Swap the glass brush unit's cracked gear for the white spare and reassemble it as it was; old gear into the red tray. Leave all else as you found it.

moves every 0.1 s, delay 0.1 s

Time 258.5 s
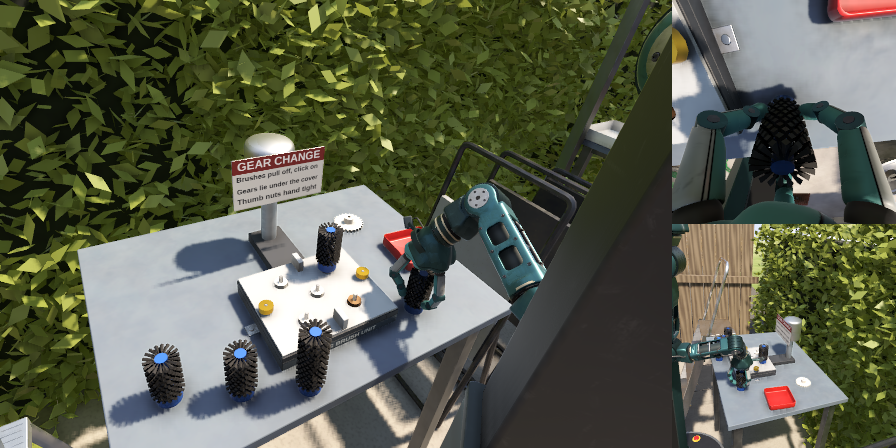C535 R557644402500600500599500486042t500470652i524514652m475515652e589597335

Ri460479472m539479473
R500501500t500526488i468483481m531483482
Rt500509497i488494496m512494496
R500500499t500499500i500500501m500500501
Rt500499500i501500500m499500500
Rt500499500i501501500m499501500
Rt500499499i501501499m499501499
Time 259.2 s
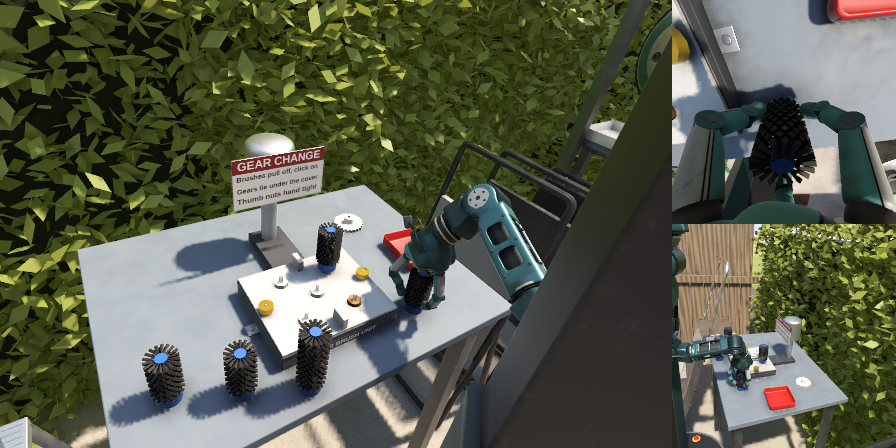C535 R557644402500600500599500486046t500467652i526515653m473515653e589597335

Rt500495500i506503500m495503500
Rt500488500i512507500m488507500
R500499501t500487500i513507500m488507500
R500496500t500492500
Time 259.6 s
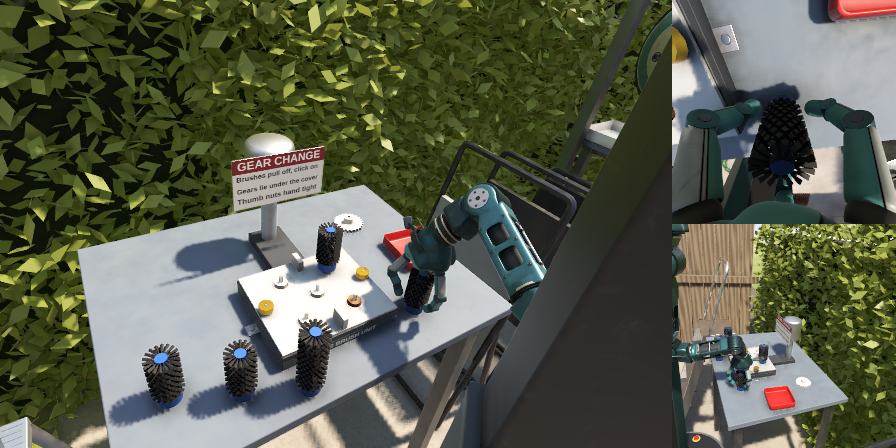C535 R557644402500600500599500486064t500459652i534520653m465520652e589597335

R500492500i504502500
R500483500
R500474501
R500463501
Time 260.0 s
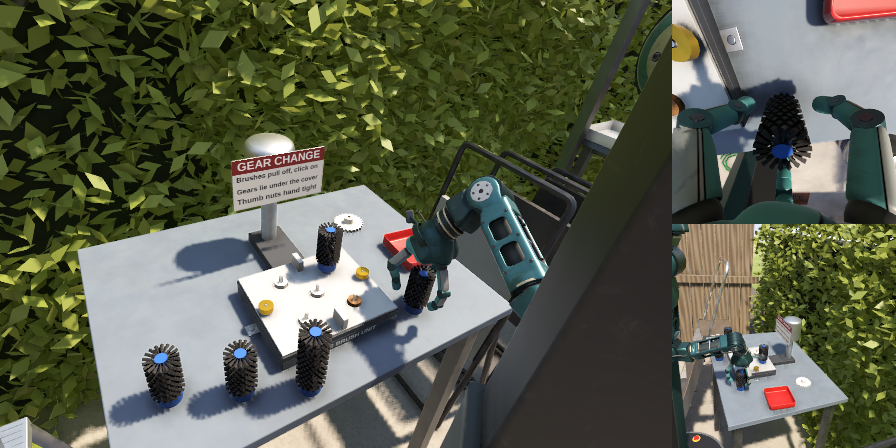C535 R557639402500600500599500486076t500454652i540523652m460523652e589597336

R498455501
R488456503500501500500
R476462506500503500500
R464472510499504500500
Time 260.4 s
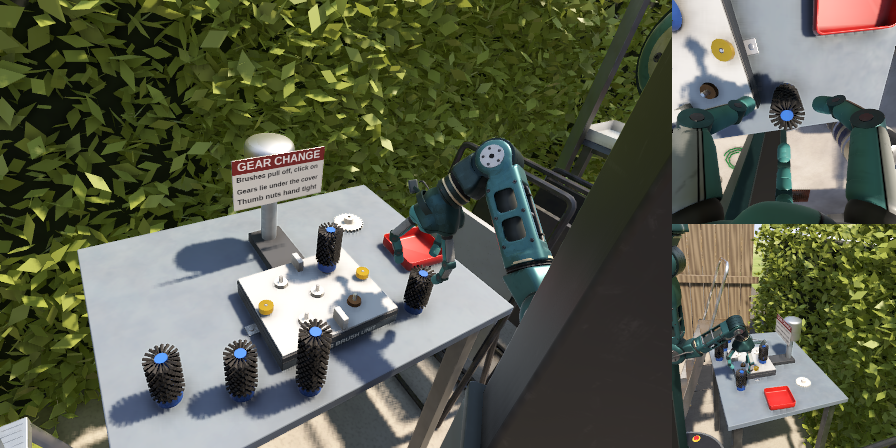C535 R554621403500600501599501485076t500454652i540523652m460523652e587597343

R456481512499505500500
R453486513500505500500
R453486513500505500500
R453485513500504501500
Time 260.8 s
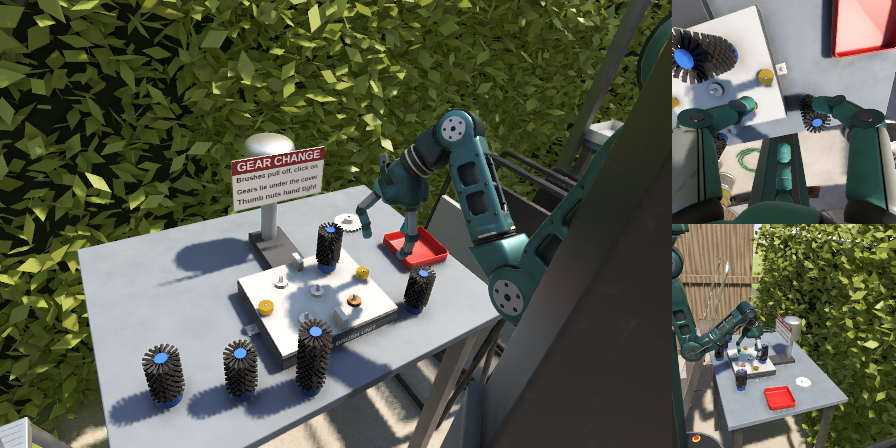C535 R536613408500600500598500478076t500454652i540523652m460523652e580596357

R453485513500504501500
R454487513500505500500
R456490512500505500500
R468502508501503501500
